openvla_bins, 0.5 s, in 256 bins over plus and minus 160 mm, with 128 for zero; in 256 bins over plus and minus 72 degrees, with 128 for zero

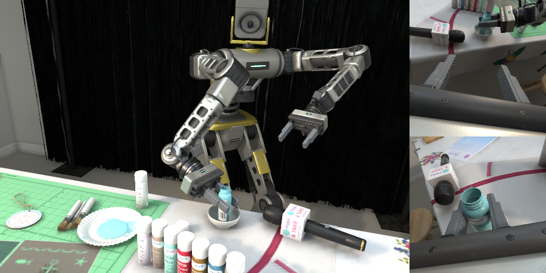R 62 169 772, 70 55 -45, -65 24 -72, 31. L 273 11 945, -62 61 -50, -74 -24 63, 70. Camera 481, 3 -94 -34

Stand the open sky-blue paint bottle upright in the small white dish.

127 127 129 128 128 128 152 128 128 128 128 128 128 162
